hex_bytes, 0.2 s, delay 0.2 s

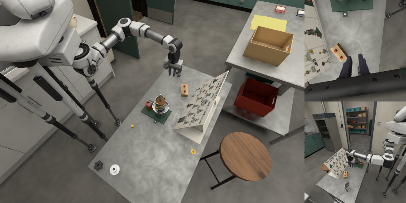R 102 734 698, -1 100 -1, -92 0 40, 19. Base. Camera 928, -4 84 54, 100 5 0

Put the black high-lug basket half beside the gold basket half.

5B879A88B7F37FC78AD3D800800800
